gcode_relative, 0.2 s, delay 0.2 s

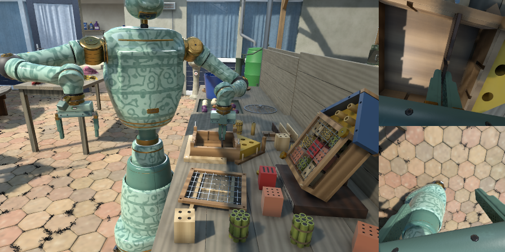R 346 -330 164, 0 0 -100, -20 -98 0, 110. L 362 265 70, -1 1 -100, 47 88 0, 5. Base. Camera 1301 -296 514, -87 37 -34, 39 92 1

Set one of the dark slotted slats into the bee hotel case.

T2 G91 G1 X0.3 Y-0.2 Z-5.0 A0.0 B0.0 C0.0 S0.0
